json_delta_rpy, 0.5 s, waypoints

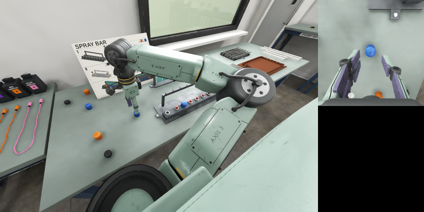R 578 -107 74, 0 0 -100, -100 1 0, 48. Base. Camera 224 -39 455, 58 -34 -74, -50 -87 0

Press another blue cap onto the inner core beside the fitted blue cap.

{"arm": {"position": {"x": 0.5, "y": -4.3, "z": -45.9}}, "base": {"forward": 0.1, "left": -0.1, "turn_left": 0.0}}
